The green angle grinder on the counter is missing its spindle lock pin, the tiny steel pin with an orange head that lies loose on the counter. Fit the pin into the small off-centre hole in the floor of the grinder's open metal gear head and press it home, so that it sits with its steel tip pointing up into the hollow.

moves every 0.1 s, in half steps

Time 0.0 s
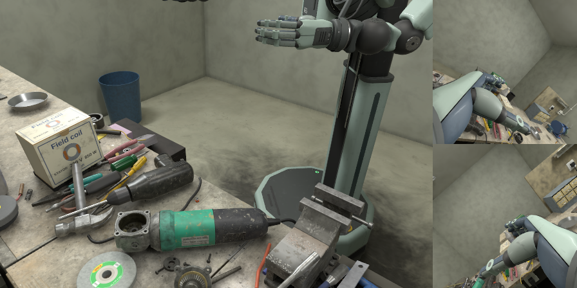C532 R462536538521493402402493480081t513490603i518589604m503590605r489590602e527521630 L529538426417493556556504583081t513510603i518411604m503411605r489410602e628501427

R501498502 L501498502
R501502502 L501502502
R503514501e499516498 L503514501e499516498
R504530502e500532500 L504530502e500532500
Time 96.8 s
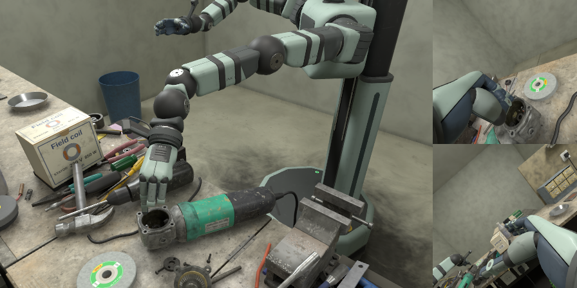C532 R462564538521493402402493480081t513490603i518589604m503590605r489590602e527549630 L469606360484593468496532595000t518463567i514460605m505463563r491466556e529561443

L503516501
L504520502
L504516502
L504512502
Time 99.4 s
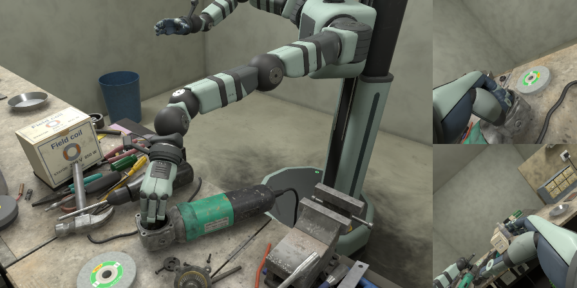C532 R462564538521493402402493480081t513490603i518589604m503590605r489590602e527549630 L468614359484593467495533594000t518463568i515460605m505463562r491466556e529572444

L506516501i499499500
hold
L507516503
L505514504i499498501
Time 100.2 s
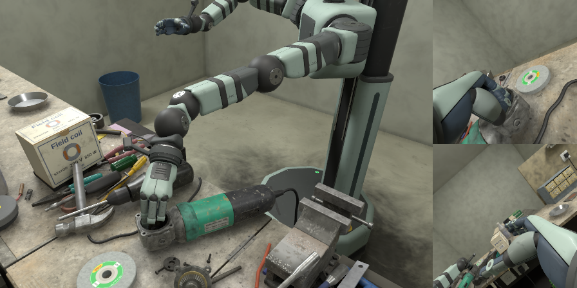C532 R462564538521493402402493480081t513490603i518589604m503590605r489590602e527549630 L468615359484593467495533594000t518462567i514459605m505463562r491466556e529573444

Li500501500
L506510501i499497501
L506504501i499498501e498492501
L506498501i500501500e498482504
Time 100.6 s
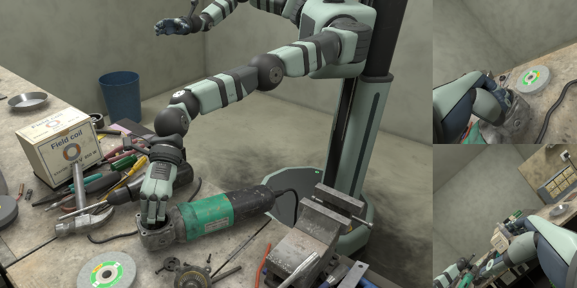C532 R462564538521493402402493480081t513490603i518589604m503590605r489590602e527549630 L468615359484593467495533594000t517463567i514459605m505463562r491466556e529572444

L505492504e497480502
L505488504e498482504
L506480501i500502499e498482501
L504472502t501500500
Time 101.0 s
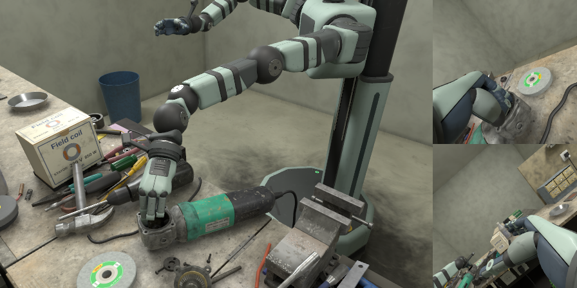C532 R462564538521493402402494480081t513490603i518589604m503590605r489590602e527549630 L468612359484593468495532595000t517463568i515460604m505463562r491466556e529567444

L505468504i500501500
L505470504i500501500
L505476504i500500501
L506482501i500499500
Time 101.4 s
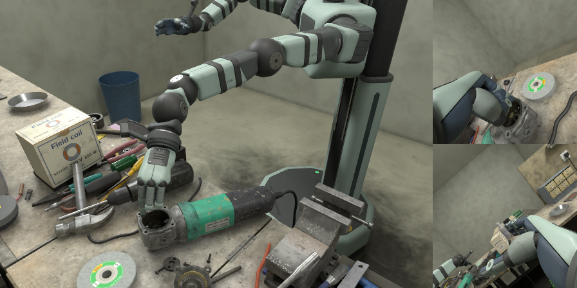C532 R462564538521493402402493480081t513490603i518589604m503590605r489590602e527549630 L468607359484593468495532595000t518463568i515461604m505463562r491466556e529562444

hold
hold
L505498504i500499501
Li500499500
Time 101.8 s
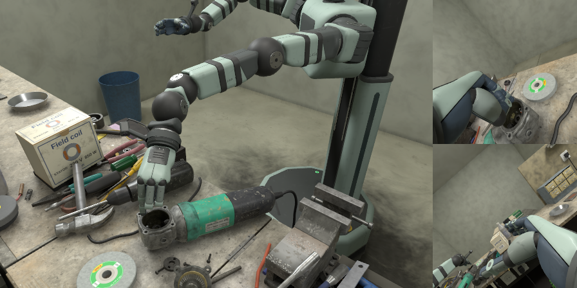C532 R462564538521493402402493480081t513490603i518589604m503590605r489590602e527549630 L468606359484593468495532595000t518463568i515461604m505463562r491466556e529562444

hold
L511492505501498502500i500498501
L520480508503496505500
L534472511507490510500
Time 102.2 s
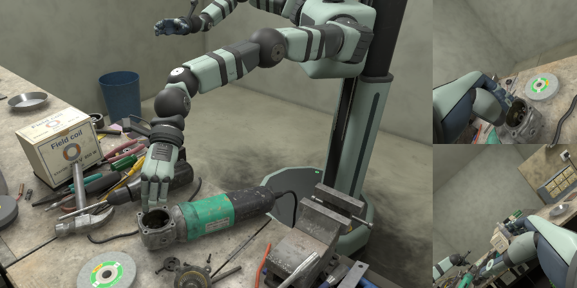C532 R462564538521493402402494480081t513490603i518589604m503590605r489590602e527549630 L470604360482593469493530595000t518463568i515459605m505463562r491466556e529556443

L547468516511486516500
L557474519516482520500
L561480521518482522500
L562490520516482520500
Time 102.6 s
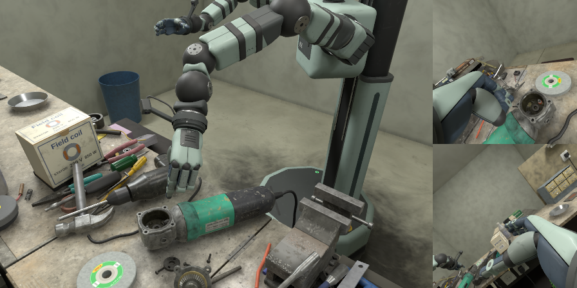C532 R462564538521493402402493480081t513490603i518589604m503590605r489590602e527549630 L481599364471593477477517596000t518463568i515459605m505463562r491466556e539537438

L561496521516480520500
L557498519515482519500
L546500517513486515500
L535500512511490512500
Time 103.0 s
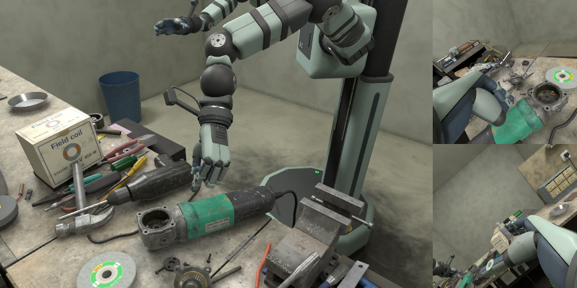C532 R462564538521493402402493480081t513490603i518589604m503590605r489590602e527549630 L491600369462591482464503593000t518463568i515459605m505463562r491466556e552529431

L523500508507492507500
L513500505503496505500
hold
L504498502
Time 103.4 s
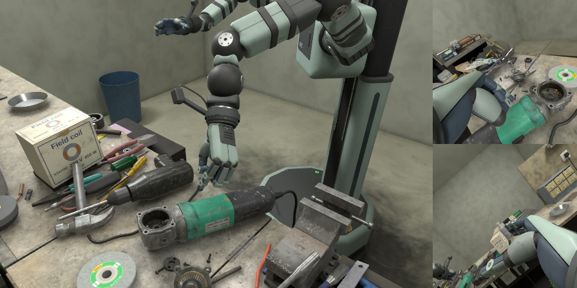C532 R462564538521493402402493480081t513490603i518589604m503590605r489590602e527549630 L493600369460590484462500592000t518463568i515459605m505463562r491466556e556527429

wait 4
L500498500
hold
hold
hold
Lt500499502i499498501m500500501
Lt499501515i499486503m500499510r500501504
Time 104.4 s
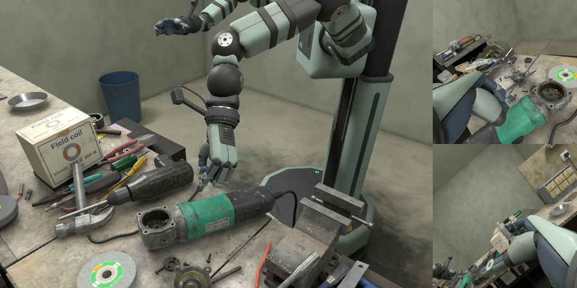C532 R462564538521493402402493480081t513490603i518589604m503590605r489590602e527549630 L493600369460590484462500592000t518463568i515459605m505463562r491466556e556528429

Lt497516532i500470503m499492527r500499521
Lt496536534i501460500m498468539r498477542
Lt496545522i503463497m498450533r498454543
Lt497534507i503475496m499454517r497445526
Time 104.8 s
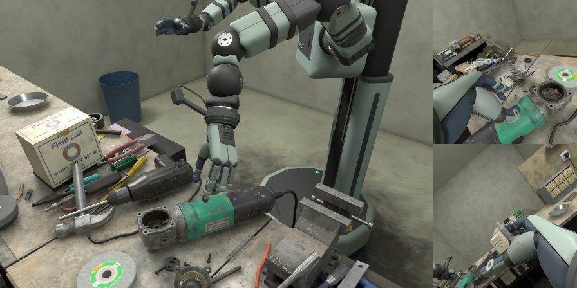C532 R462564538521493402402493480081t513490603i518589604m503590605r489590602e527549630 L493600369460590484462500592031t515483602i515430608m504448596r490460587e556528429

Lt499519499m500476503r500466507
Li501494498m500490499r501484498
Lr501493498
Lr500494499
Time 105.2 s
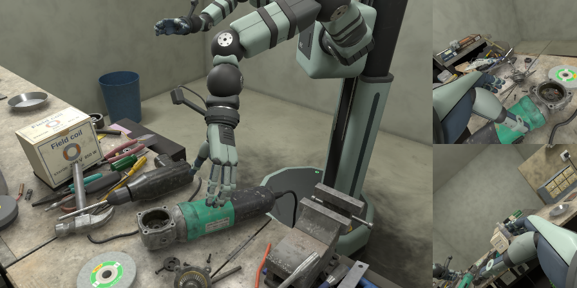C532 R462564538521493402402493480081t513490603i518589604m503590605r489590602e527549630 L493600369460590484462500592081t513510604i517413605m503412605r490414602e556528429

hold
L497510502
L492524503501498497500
L488538504502498496500
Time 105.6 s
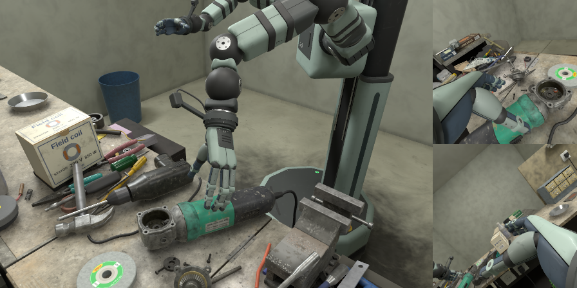C532 R462564538521493402402493480081t513490603i518589604m503590605r489590602e527549630 L492603369461590484461500592081t513510603i517413605m503411605r489410602e554529429

L486546505502498496500
L490550502
L494550502
L498544501
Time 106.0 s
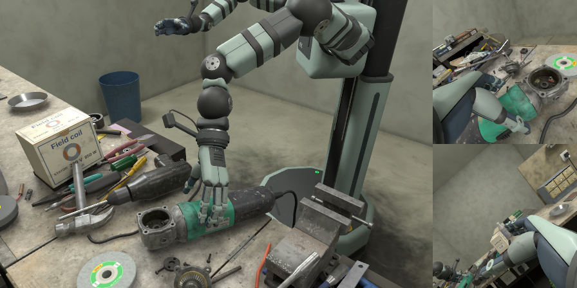C532 R462564538521493402402494480081t513490603i518589604m503590605r489590602e527549630 L490613369463591484460500592081t513510603i517413605m503411605r489410602e548536430

L500536500
L500524500
L501516502
hold
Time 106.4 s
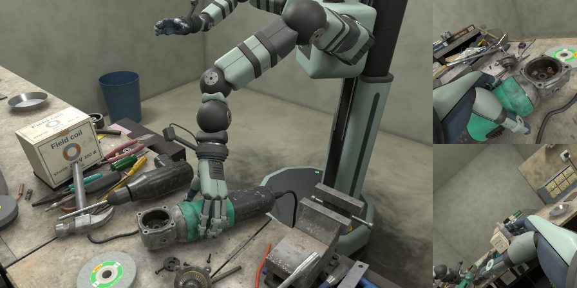C532 R462564538521493402402493480081t513490603i518589604m503590605r489590602e527549630 L489620369463591484460500592081t513510603i517413605m503411605r489410602e546540430

hold
L501498502
hold
hold
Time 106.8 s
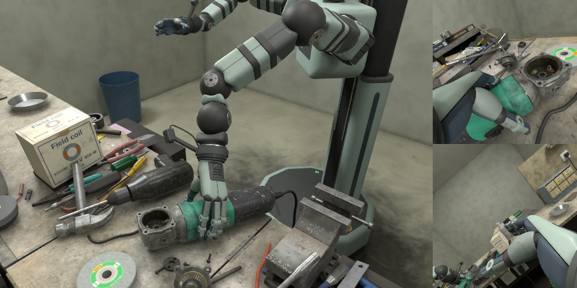C532 R462564538521493402402493480081t513490603i518589604m503590605r489590602e527549630 L489620369463591484460500592081t513510603i517413605m503411605r489410602e546540430

Lt500494501i501502500m500503500r500503500
Lt500490501i501505500m500506500r500506500
Lt499488501i500508500m500509500r500509500
Lt499488500i500503500m500511500r500510500
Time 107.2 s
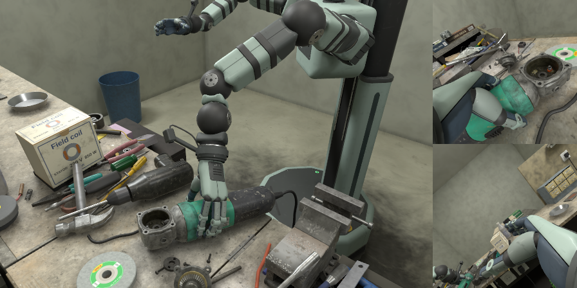C532 R462564538521493402402493480081t513490603i518589604m503590605r489590602e527549630 L489620369463591484460500592068t513500605i517421607m503418605r489417602e546540430

Lt500489500i500494498m500511500r500511500
Lt500489500m500512500r500511500
Lt501500500m500511500r500512500
Lt501489500i500507501m500502500r500501500
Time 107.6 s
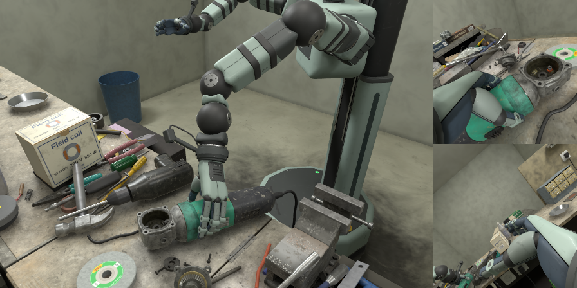C532 R462564538521493402402493480081t513490603i518589604m503590605r489590602e527549630 L489620369463591484460500592064t512496605i518413605m503426606r489426602e546540430

Lt502476497i500515502m500504499r500502500
Lt503463492i499521502m500506499r500499500
Lm500509499r500504500
L503496501i500516501m501512499
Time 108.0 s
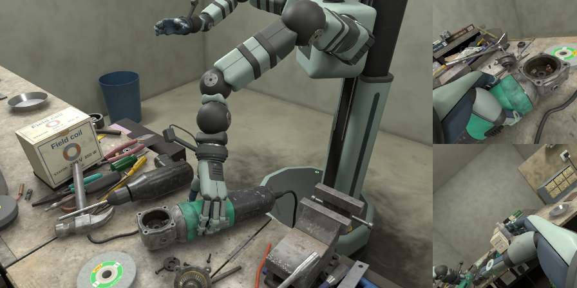C532 R462564538521493402402493480081t513490603i518589604m503590605r489590602e527549630 L489620370463591484460500592056t512491605i517421606m503423605r489423602e546540430

Lt503469493
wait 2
L499496496500504500500
L495496493500508500500
L492496488500512500500
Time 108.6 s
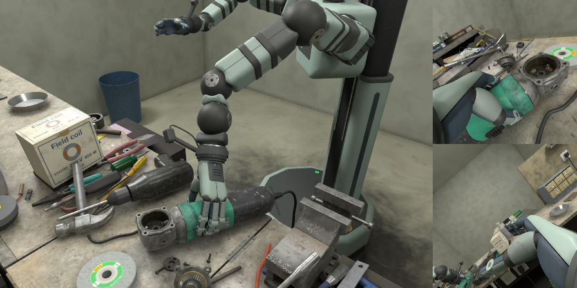C532 R462564538521493402402493480081t513490603i518589604m503590605r489590602e527549630 L489620369462591485463500593056t513492605i517421606m503424605r489424602e546540429

L488496486498514501500
L484496484498516501500
L483496485498518501500
L484496484500518500500
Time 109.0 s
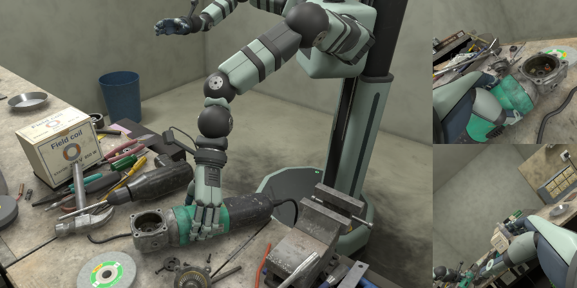C532 R462564538521493402402493480081t513490603i518589604m503590605r489590602e527549630 L486620366461592489473500596056t514492605i516421606m503425605r489425602e547541428

L484496484500516500500t500468492m500511498r501505500
L485496486498514501500
L488496489498512501500
hold
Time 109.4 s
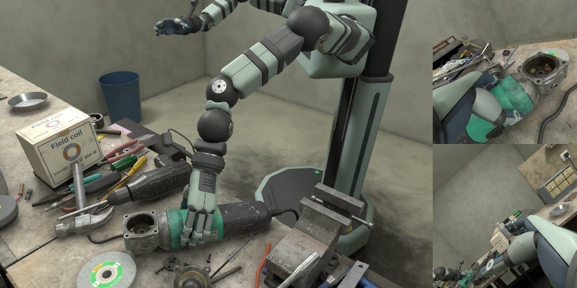C532 R462564538521493402402493480081t513490603i518589604m503590605r489590602e527549630 L484620363461592492482500598056t513492605i516421606m502425605r489425602e547542427

L494496499
hold
hold
hold
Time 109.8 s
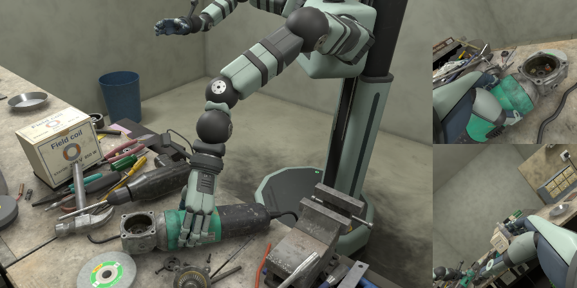C532 R462564538521493402402493480081t513490603i518589604m503590605r489590602e527549630 L483620363460592493482500598056t513492605i516421606m502425605r489425602e547543427

hold
hold
Lt499467492i502516500m501510499
hold
L503496501500502500500
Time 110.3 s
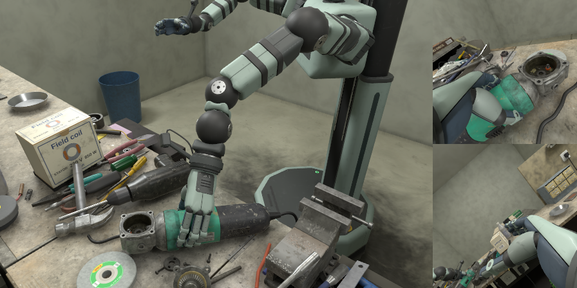C532 R462564538521493402402493480081t513490603i518589604m503590605r489590602e527549630 L483620363460591493483500598056t513492605i517421606m503425605r490425602e547543427

hold
hold
hold
hold
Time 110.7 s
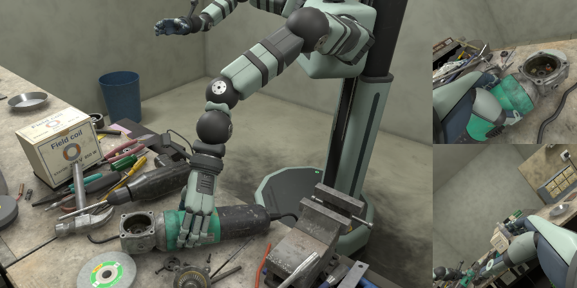C532 R462564538521493402402493480081t513490603i518589604m503590605r489590602e527549630 L483620363460592493483500599056t513492605i517421606m503425605r490425602e547543427

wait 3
Lt499482498i501509501m500506500r500503500
Lt500498500i500501500m500501500r500501500
Lt500501500i500499500m500499500r500499500
hold
Lt499500500i500499500m500499500r500499500
Lt500501500m500499500r500499500
Lt500504500i500496500m500496500r500495500
Lt500508500i501493499m500491500r500492500
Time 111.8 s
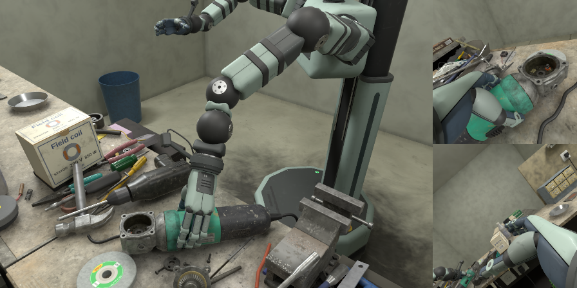C532 R462564538521493402402493480081t513490603i518589604m503590605r489590602e527549630 L483620363460591493483500599065t513496605i517416606m503420605r490420602e547543427

Lt500513500i501493499m500490500r500490500
Lt500513499m500491500
Lt500509498r500494500
Lm500498500r500497500
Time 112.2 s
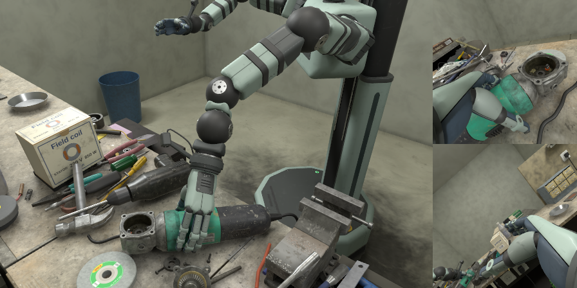C532 R462564538521493402402493480081t513490603i518589604m503590605r489590602e527549630 L483620363460592493483500599081t513509604i518412605m503410606r490411602e547543427

hold
Lt500501500
hold
hold
hold
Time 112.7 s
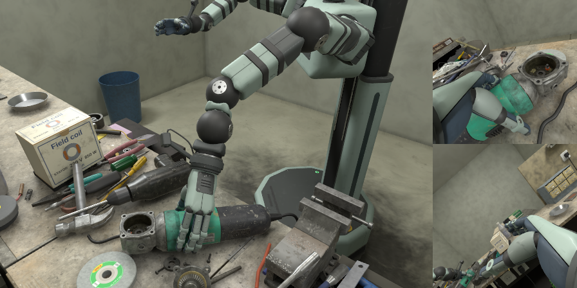C532 R462564538521493402402493480081t513490603i518589604m503590605r489590602e527549630 L483620363460592493483500599081t513511603i518412605m503410606r490410602e547543427

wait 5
L501492502
L501482502
L502466503
L504450502
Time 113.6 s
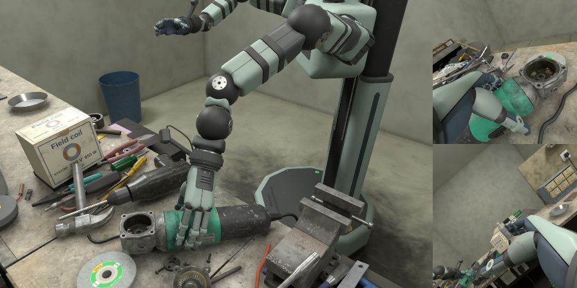C532 R462564538521493402402493480081t513490603i518589604m503590605r489590602e527549630 L483617363460592493483500599081t513511603i518412605m503410606r490410602e548541427

L503434505
L506422508
L511418516
L519422531
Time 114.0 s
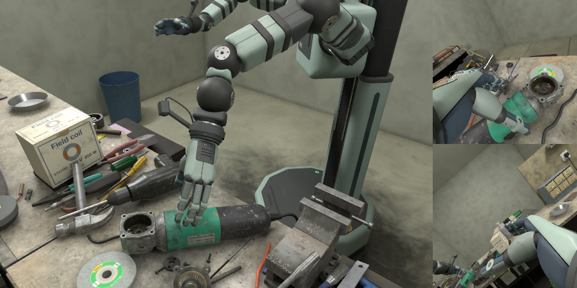C532 R462564538521493402402493480081t513490603i518589604m503590605r489590602e527549630 L483604364460591493484500599081t513511603i518412605m503410606r490410602e552532429

L523432540
L523448540
L518464534
L514476524
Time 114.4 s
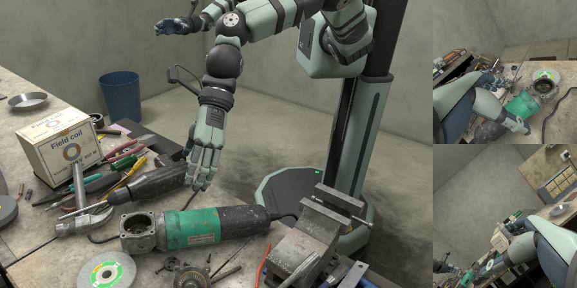C532 R462564538521493402402493480081t513490603i518589604m503590605r489590602e527549630 L488591372460591493484500599081t513511603i518412605m503410606r490410602e559522431

L510486515
L505492507
hold
L501498502
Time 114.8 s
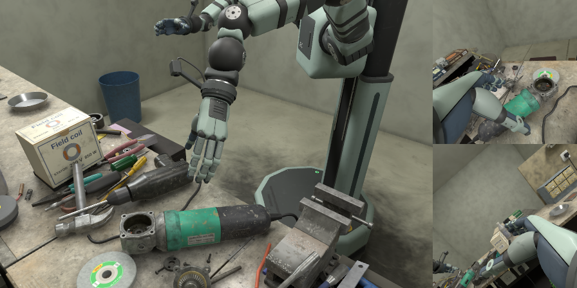C532 R462564538521493402402493480081t513490603i518589604m503590605r489590602e527549630 L489589374460592493484500599081t513511603i518412605m503410606r490410602e560521431

hold
hold
hold
hold
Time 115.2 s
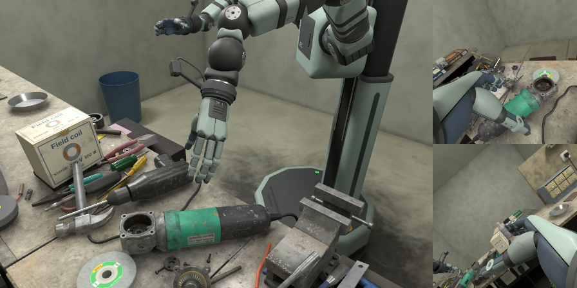C532 R462564538521493402402493480081t513490603i518589604m503590605r489590602e527549630 L489589374460592493484500599081t513511603i518412605m503410606r490410602e560521431

hold
hold
hold
hold
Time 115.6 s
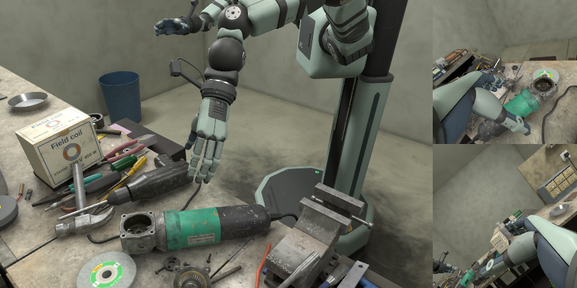C532 R462564538521493402402493480081t513490603i518589604m503590605r489590602e527549630 L488589374460592493484500599081t513511603i518412605m503410606r490410602e560521431

done
